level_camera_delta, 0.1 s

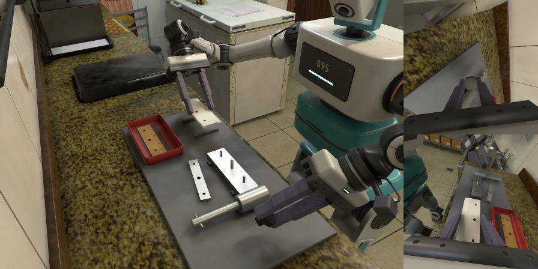R -26 457 787, 27 67 -69, -89 -10 -44, 57. L 107 473 391, -74 67 7, -68 -73 -11, 36. Base. Camera 543, -3 58 82, 100 5 0

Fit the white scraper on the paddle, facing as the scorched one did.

R520491457499500499490 L500500500500500500465 B500500500
